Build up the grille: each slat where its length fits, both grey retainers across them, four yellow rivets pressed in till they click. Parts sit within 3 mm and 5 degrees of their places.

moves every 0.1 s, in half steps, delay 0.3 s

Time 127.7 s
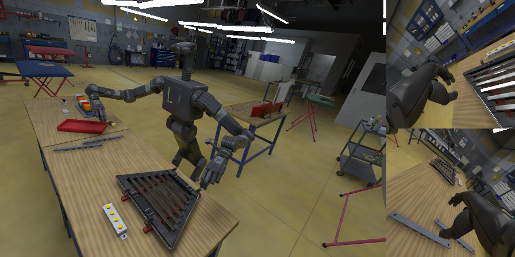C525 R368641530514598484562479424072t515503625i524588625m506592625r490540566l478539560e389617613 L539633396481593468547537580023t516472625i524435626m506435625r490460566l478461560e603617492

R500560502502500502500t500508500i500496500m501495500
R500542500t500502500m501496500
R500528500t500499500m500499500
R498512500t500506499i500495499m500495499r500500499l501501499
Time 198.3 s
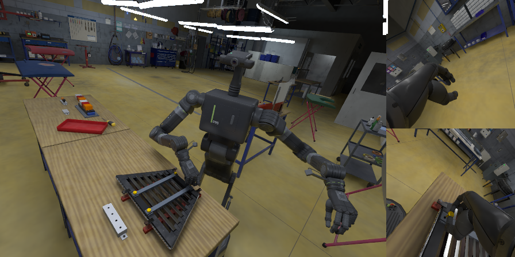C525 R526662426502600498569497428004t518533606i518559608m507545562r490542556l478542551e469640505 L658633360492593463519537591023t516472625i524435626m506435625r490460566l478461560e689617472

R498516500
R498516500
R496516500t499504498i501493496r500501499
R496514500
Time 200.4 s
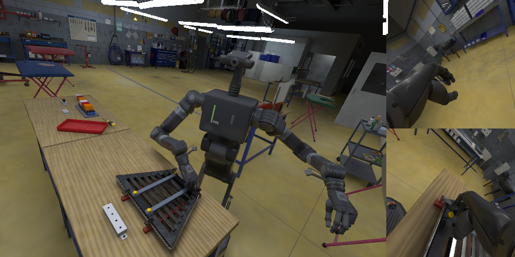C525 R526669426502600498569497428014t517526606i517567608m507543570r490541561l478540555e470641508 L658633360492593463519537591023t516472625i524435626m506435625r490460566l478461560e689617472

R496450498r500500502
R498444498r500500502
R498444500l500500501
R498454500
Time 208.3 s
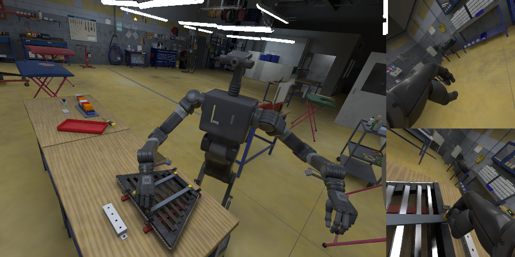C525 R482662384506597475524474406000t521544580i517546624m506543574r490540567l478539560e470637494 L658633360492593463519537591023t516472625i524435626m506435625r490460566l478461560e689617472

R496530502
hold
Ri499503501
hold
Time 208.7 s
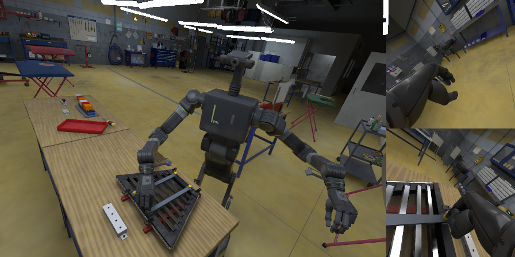C525 R482663384506596473523472407000t521544580i518545624m506543574r490540567l478539560e470637494 L659633361492593463519538591023t516472625i524435626m506435625r490460566l478461560e689617472

R496528504i499504501
R496524504
R496518502i499505501
R496508502i499504501
R496500502
R496490502
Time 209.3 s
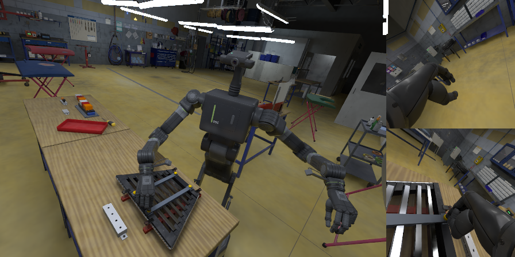C525 R482663384507596473523472407000t521544580i518546624m506543574r490540567l478539560e470637494 L659633360492593463519537591023t516472625i524435626m506435625r490460566l478461560e689617471

R496482502i499504501
R494472505498504500500i500502501
R489468511496508498500i500501500
R477472526492518497500i500502501
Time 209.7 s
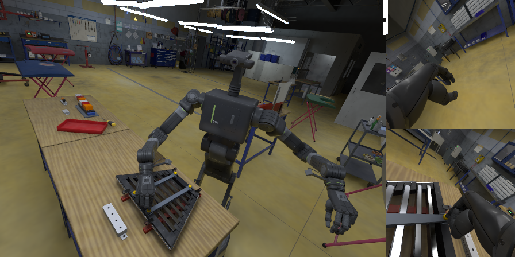C525 R481661384506597475524474406000t521544580i517546624m506543574r490540567l478539560e469637494 L658634360492593464519537591023t516472625i524435626m506435625r490460566l478461560e689617472

R460482544490528497500i500501500
R447492556490536499500
R444496560492540499500
R444500560500540500500i500498500e520524556
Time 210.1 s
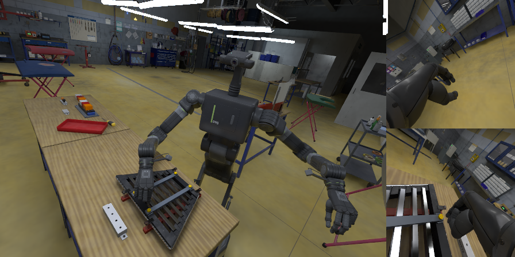C525 R478657387505596471515470406000t521544580i517548625m506543574r490540567l478539560e468637497 L658634360492593464519537591023t516472625i524435626m506435625r490460566l478461560e689617472

R445500556506538499500
R454502545510532499500
R461506536512526499500i500501500
R474514525510518499500
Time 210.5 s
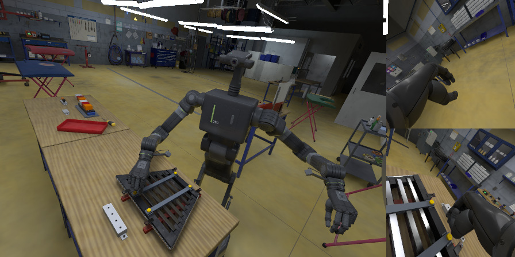C525 R466656400496595468487468406000t521544580i517547624m506543574r490540567l478539560e471643512 L658633360492593463519537591023t516472625i524435626m506435625r490460566l478461560e689617472

R481520514506512499500
R492524505
R496522502
R498520500
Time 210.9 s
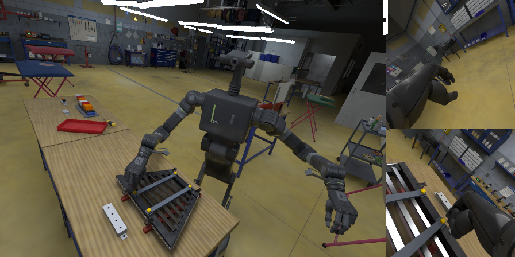C525 R461658406493596474474473407000t521544580i518547624m506543574r490540567l478539560e472643514 L658633360492593463519537591023t516472625i524435626m506435625r490460566l478461560e689617472

R498520500
R498520498
R498520500i499503501
R498526500
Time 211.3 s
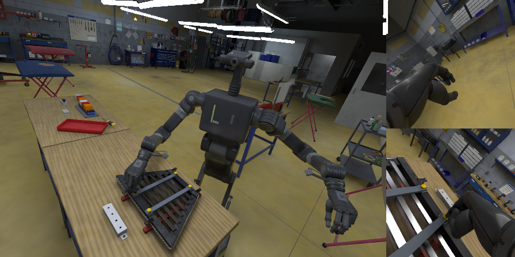C525 R460662406493597475473474407000t521544580i517548624m506543574r490540567l478539560e473644516 L658633360492593463519537591023t516472625i524435626m506435625r490460566l478461560e689617472

R498530500
R498530500
R498530500506500497500
hold
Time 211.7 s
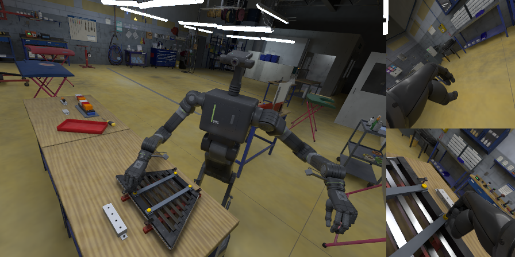C525 R460663406492596473473472408000t521544580i517547624m506543574r490540567l478539560e474645516 L659633361492593463519538591023t516472625i524435626m506435625r490460566l478461560e689617472

hold
Ri499504501
R500528502
R500522502i499505502
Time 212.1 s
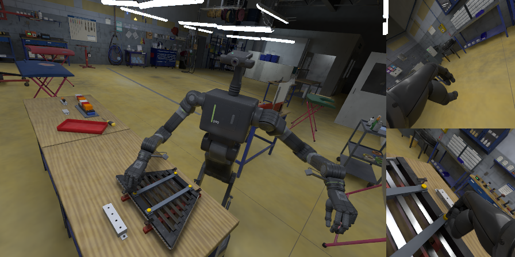C525 R460663406493596473473472408000t521544580i518546623m506543574r490540567l478539560e474645516 L659633360492593463519537591023t516472625i524435626m506435625r490460566l478461560e689617471

R500514502i500502501
R500506502i499505502
R500498500i500502501
R500488500
R500478500500498500500i500499500
R502470504498496500500i500497499
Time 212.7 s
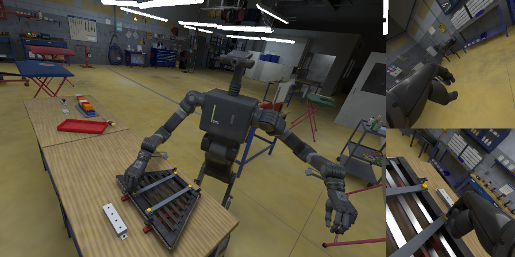C525 R460663406493596474473473407000t521544580i517547624m506543574r490540567l478539560e474645516 L658633360492593463519537591023t516472625i524435626m506435625r490460566l478461560e689617471

R509472513498488500500i500499500
R520478524496476500500
R530486535494466501500
R534494541494462501500
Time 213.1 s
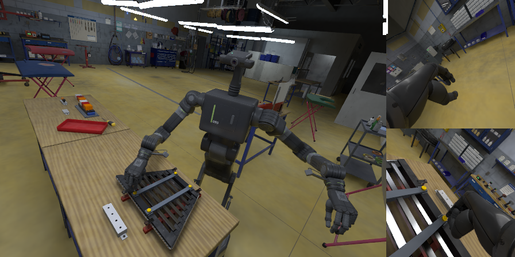C525 R461659406493596475474474407000t521544580i517548624m506543574r490540567l478539560e472644515 L658633360492593463519537591023t516472625i524435626m506435625r490460566l478461560e689617472

R539498544494460501500
R543498546494458499500
R545500550494458499500
R547500552496458498500
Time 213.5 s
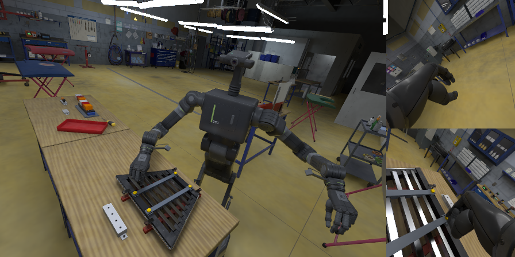C525 R467656412498596470493470405000t521544580i517548625m506543574r490540567l478539560e467640524 L658633360492593463519537591023t516472625i524435626m506435625r490460566l478461560e689617472

R552500553498458498500
R554500553500458498500e476464539
R558500559502456498500e481468534
R562500562504458500500e485470530
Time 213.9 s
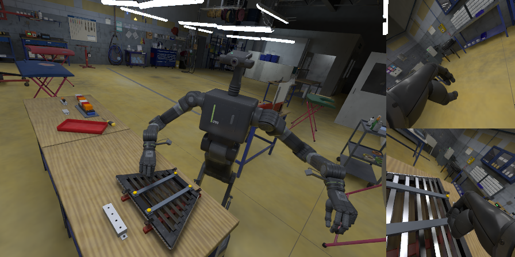C525 R476656422506594467520467408000t521544580i517548625m506543574r490540567l478539560e461633535 L658633360492593463519537591023t516472625i524435626m506435625r490460566l478461560e689617472

R565500564504460502500
R569502566506462503500
R564504560509468505500
R553506551509476505500
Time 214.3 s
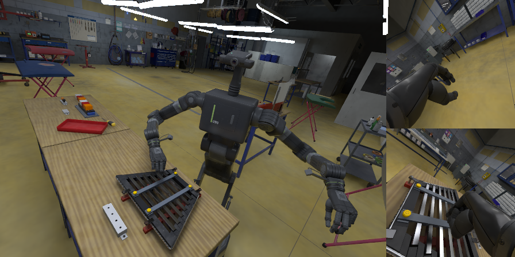C525 R488656434516594471546467417000t521544580i517548625m506543574r490540567l478539560e457626542 L658633360492593463519537591023t516472625i524435626m506435625r490460566l478461560e689617472

R538510536506484503500
R518516518504490502500
R507520505
R500522500
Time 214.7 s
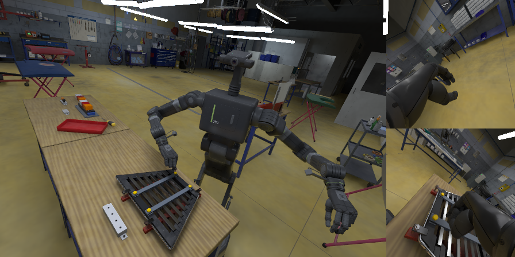C525 R501656446518596479564472428000t521544580i517548625m506543574r490540567l478539560e455622546 L658633360492593463519537591023t516472625i524435626m506435625r490460566l478461560e689617472

R498520500
R498518498
R498518498
R498518498
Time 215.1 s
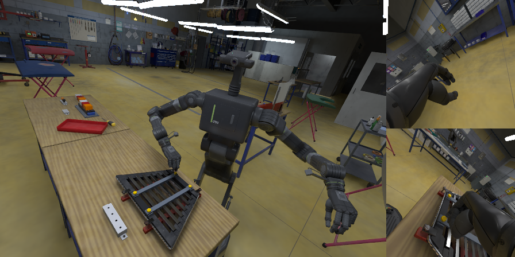C525 R504660449518597481567474430000t521544580i517548625m506543574r490540567l478539560e456623546 L658633360492593463519537591023t516472625i524435626m506435625r490460566l478461560e689617472

R496520500
R496526500
R496530500
hold
